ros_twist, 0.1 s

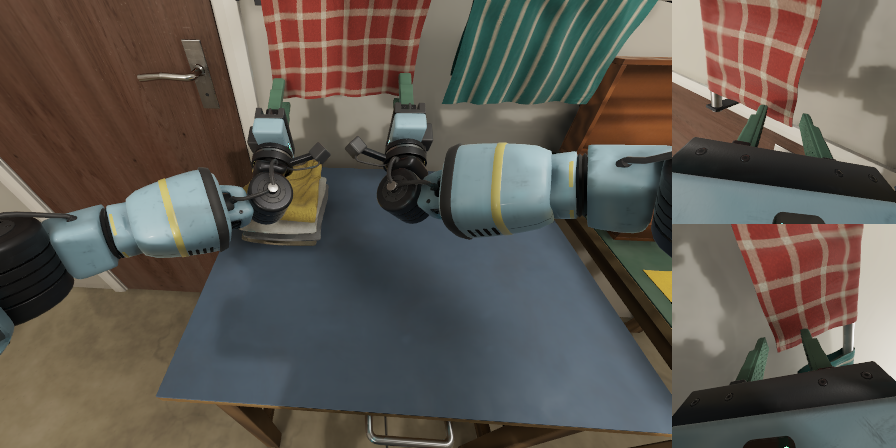R 753 -88 1037, 91 0 41, -41 1 91, 46. L 753 133 1025, 91 1 42, 42 0 -91, 46. Base. Head 3 46. Camera 217 4 1242, 70 4 -72, 5 -100 0

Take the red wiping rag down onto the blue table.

right_twist: {linear: {x: 0.019, y: 0.000, z: 0.023}, angular: {x: 0.00, y: 0.00, z: 0.00}}
right_gripper: {position: 0.046}
left_twist: {linear: {x: 0.024, y: 0.001, z: 0.027}, angular: {x: 0.00, y: 0.00, z: 0.00}}
left_gripper: {position: 0.046}
cmd_vel: {linear: {x: 0.000, y: 0.000}, angular: {z: 0.00}}
head: {pan: 0.00, tilt: 0.00}
